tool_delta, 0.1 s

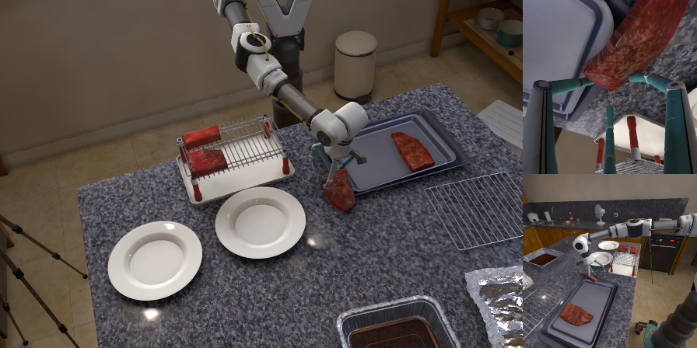R 122 1228 1142, -17 96 23, -94 -8 -34, 70, tips 0 -35 198, 38 23 200, -39 22 200. Base. Camera 1258, -5 73 68, 100 7 0

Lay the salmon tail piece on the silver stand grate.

R503496519499497500528t500475503i519498502m500501500 B500500500
